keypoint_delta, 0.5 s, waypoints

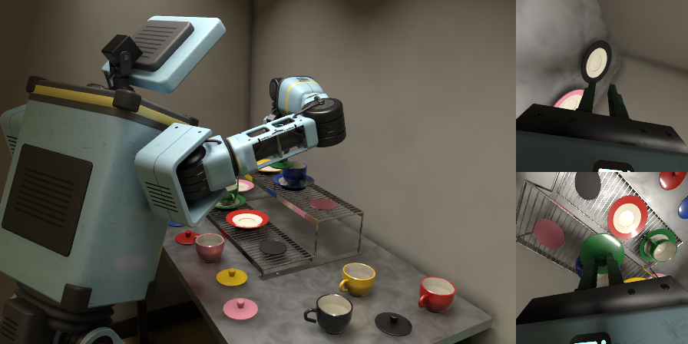R 85 401 1338, 1 100 0, -98 1 20, 18. L -198 539 1773, 41 62 66, 33 -78 53, 23. Base. Camera 666, 1 32 95, 100 -3 0

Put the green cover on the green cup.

R391544590484500505518500498 L500499500500500500500500500 B500500500
